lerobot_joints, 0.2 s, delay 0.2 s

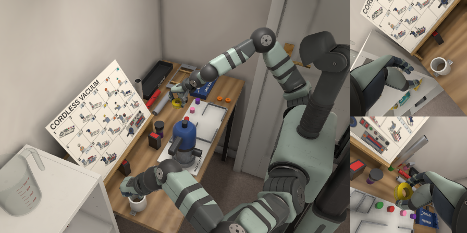R joints 139 11 38 98 50 -6 7, 572 -145 185, 0 0 -100, 95 -30 0, 46, tips 13 10 104, 20 68 105, 5 69 105, -8 35 47. L joints 147 61 44 108 60 -1 -47, 512 341 200, -1 -1 -100, -100 0 1, 26, tips 13 -20 105, 20 -58 106, 6 -58 105, -9 -34 55. Torso joints 613. Base. Camera 174 751 1092, 29 -64 -71, -91 -41 0
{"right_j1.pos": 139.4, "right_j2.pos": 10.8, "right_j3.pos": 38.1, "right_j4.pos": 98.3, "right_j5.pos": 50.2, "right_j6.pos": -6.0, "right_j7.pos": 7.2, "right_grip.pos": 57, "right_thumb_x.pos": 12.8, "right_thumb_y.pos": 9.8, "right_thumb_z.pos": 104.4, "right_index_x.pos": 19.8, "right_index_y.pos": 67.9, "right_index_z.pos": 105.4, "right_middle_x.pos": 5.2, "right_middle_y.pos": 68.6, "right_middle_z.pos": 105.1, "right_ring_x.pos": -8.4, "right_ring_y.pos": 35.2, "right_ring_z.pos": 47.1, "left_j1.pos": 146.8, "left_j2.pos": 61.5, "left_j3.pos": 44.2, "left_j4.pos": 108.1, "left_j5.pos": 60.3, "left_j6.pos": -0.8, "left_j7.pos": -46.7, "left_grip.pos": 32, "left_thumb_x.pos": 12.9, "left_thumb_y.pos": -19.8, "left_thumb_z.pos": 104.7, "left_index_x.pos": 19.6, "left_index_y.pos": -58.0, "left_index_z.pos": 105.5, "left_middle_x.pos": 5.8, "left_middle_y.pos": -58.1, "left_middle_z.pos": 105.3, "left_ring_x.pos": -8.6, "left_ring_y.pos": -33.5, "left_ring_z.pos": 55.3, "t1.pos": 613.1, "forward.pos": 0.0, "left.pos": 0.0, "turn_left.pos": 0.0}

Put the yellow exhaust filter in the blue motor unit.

{"right_j1.pos": 149.5, "right_j2.pos": 10.2, "right_j3.pos": 44.9, "right_j4.pos": 102.4, "right_j5.pos": 48.8, "right_j6.pos": -14.0, "right_j7.pos": 1.4, "right_grip.pos": 39, "right_thumb_x.pos": 13.0, "right_thumb_y.pos": 20.7, "right_thumb_z.pos": 103.3, "right_index_x.pos": 19.2, "right_index_y.pos": 62.3, "right_index_z.pos": 105.0, "right_middle_x.pos": 5.2, "right_middle_y.pos": 63.1, "right_middle_z.pos": 104.3, "right_ring_x.pos": -8.4, "right_ring_y.pos": 35.3, "right_ring_z.pos": 47.0, "left_j1.pos": 146.7, "left_j2.pos": 61.4, "left_j3.pos": 44.2, "left_j4.pos": 108.0, "left_j5.pos": 60.3, "left_j6.pos": -0.8, "left_j7.pos": -46.7, "left_grip.pos": 32, "left_thumb_x.pos": 13.1, "left_thumb_y.pos": -20.2, "left_thumb_z.pos": 104.7, "left_index_x.pos": 19.6, "left_index_y.pos": -58.1, "left_index_z.pos": 105.5, "left_middle_x.pos": 5.8, "left_middle_y.pos": -58.1, "left_middle_z.pos": 105.3, "left_ring_x.pos": -8.6, "left_ring_y.pos": -33.5, "left_ring_z.pos": 55.4, "t1.pos": 613.1, "forward.pos": 0.0, "left.pos": 0.0, "turn_left.pos": 0.0}
